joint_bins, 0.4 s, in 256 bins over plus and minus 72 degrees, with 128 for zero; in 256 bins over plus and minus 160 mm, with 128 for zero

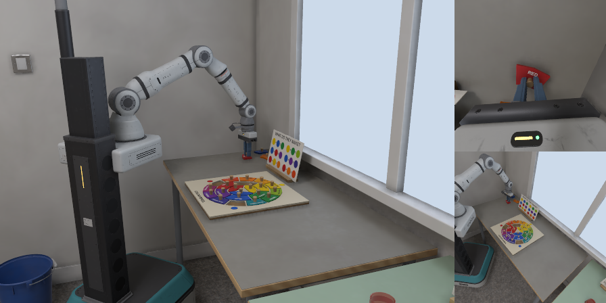R joints 33 59 84 0 37 0, 573 -337 26, -1 0 -100, 55 84 0, 13. Torso joints 521. Base. Camera -1223 -1162 575, 85 45 -26, 46 -89 -2

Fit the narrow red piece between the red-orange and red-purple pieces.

135 113 147 128 124 125 1 128 128 128 128
